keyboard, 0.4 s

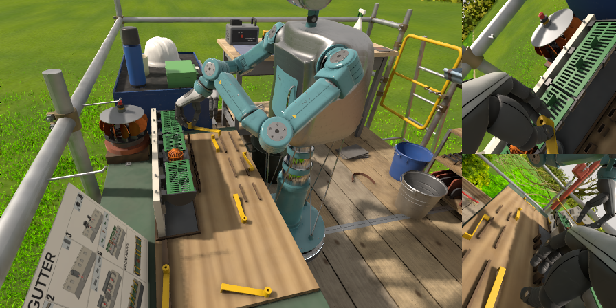R -58 550 1108, 0 97 -25, -2 -25 -97, 33, tips 15 23 124, 24 71 125, 6 70 125. L -133 468 869, 4 100 -1, 100 -4 -3, 8, tips 15 -34 124, 24 -57 125, 6 -58 125. Base. Camera 1456, 2 57 82, 100 -4 0

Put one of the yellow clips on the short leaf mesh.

R> x1 L> a71 r6 s18 q15 j1 x8
